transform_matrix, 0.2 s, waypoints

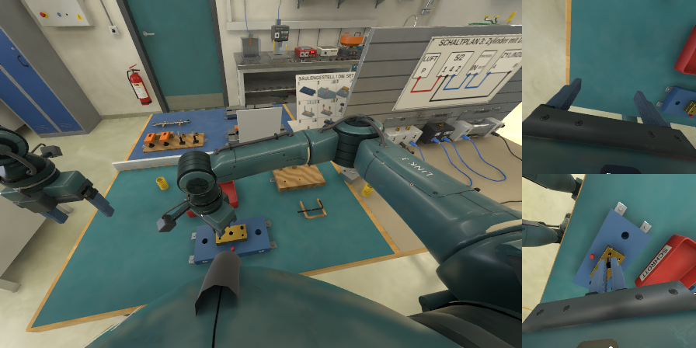R 342 59 97, -1 0 -100, 71 70 -1, 9. L 410 369 151, 0 0 -100, 0 -100 0, 95. Base. Head -10 45. Camera 109 -14 520, 70 -12 -71, -17 -99 0
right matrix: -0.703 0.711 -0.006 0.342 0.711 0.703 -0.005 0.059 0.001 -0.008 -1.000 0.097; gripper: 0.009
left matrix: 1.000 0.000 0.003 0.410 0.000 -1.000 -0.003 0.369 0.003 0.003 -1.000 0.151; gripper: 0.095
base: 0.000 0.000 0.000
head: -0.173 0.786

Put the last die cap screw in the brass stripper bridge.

right matrix: -0.705 0.710 -0.003 0.342 0.710 0.705 0.000 0.060 0.002 -0.002 -1.000 0.096; gripper: 0.000
left matrix: 1.000 -0.006 0.001 0.410 -0.006 -1.000 -0.001 0.369 0.001 0.001 -1.000 0.151
